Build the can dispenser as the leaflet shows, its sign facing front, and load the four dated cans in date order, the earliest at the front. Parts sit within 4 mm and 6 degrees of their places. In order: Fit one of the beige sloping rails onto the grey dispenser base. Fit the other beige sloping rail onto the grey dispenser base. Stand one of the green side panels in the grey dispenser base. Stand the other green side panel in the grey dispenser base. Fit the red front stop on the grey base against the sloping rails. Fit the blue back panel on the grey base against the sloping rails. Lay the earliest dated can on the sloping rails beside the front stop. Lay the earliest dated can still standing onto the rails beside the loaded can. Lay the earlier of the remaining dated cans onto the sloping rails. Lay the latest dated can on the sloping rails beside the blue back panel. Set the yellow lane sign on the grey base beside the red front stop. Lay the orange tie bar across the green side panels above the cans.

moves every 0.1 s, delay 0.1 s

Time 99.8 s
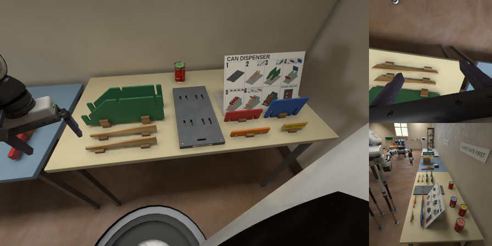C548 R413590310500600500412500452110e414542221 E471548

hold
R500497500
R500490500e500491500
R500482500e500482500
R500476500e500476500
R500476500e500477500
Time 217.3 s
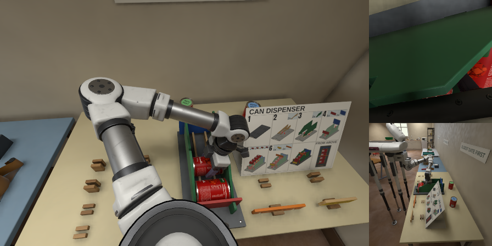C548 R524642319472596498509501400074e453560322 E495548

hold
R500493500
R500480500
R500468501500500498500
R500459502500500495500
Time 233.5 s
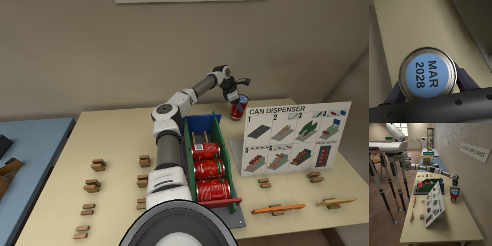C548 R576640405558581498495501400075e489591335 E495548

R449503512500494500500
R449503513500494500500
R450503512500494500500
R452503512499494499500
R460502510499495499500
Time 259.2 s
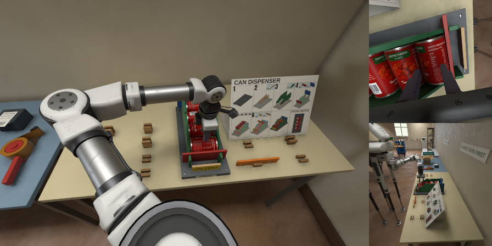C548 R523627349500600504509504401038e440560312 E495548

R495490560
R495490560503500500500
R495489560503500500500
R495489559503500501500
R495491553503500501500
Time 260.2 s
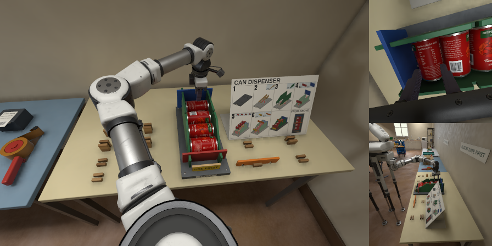C548 R518618398499600509510509401038e458561325 E495548

hold
hold
hold
R500501500
hold
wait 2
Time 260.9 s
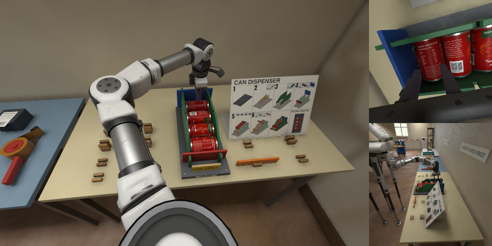C548 R518618398499600510510510401038e458561325 E495548

R500500500500500500526
hold
hold
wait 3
R500501500
R499509502501500500500
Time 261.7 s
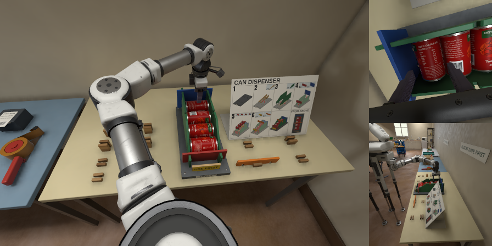C548 R518618398499600510510510401064e458561325 E495548

R498518503
R497521503
R498518502
R499516502
R500515502
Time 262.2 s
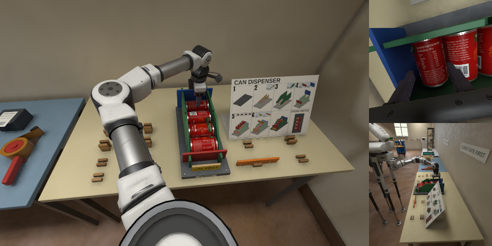C548 R517626399499599510509511401064e458564325 E495548

R500515502
R500514502
R500510501
hold
hold
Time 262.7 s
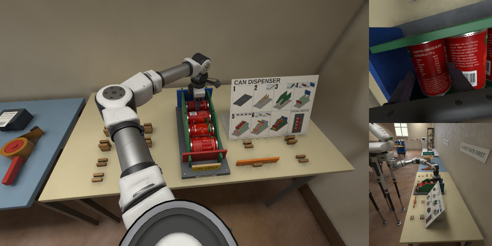C548 R517633400499599510509511401064e458568326 E495548

hold
R500499500500500500496
hold
hold
R500500500500500500496
hold
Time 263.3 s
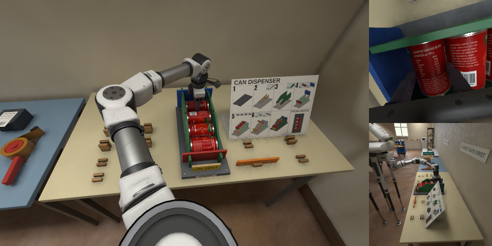C548 R517632400499599511509511401059e458568326 E495548

R499503500500500500496
hold
R499504500500500500496
hold
R500505500499500500496
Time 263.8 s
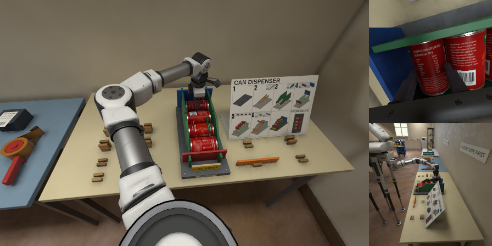C548 R517632400499599511509511401053e458567326 E495548

hold
R500505501500500500496
R499505501
R497505500
R496505500
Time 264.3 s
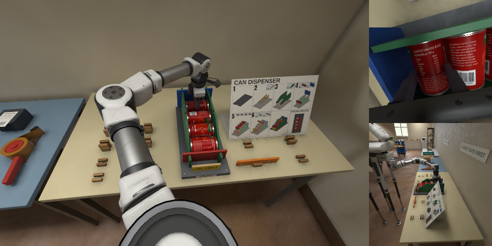C548 R517632400499599511509511401053e458567326 E495548

R495504500
R495504500499500500506
hold
hold
hold
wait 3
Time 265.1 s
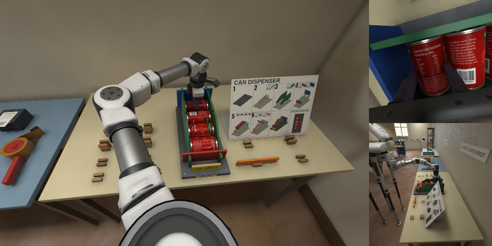C548 R516632399500599511509511401054e457568326 E495548

R498504500500500501511
hold
R500501500
hold
R500495500
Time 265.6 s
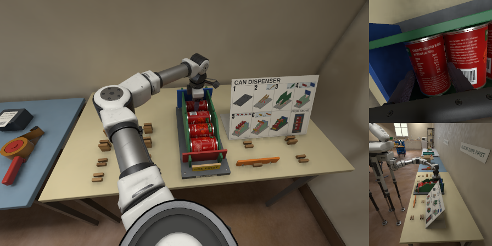C548 R516633399499599511509511401065e457568326 E495548

R500487499
R500478498
R500473496
R500473497
R501475497
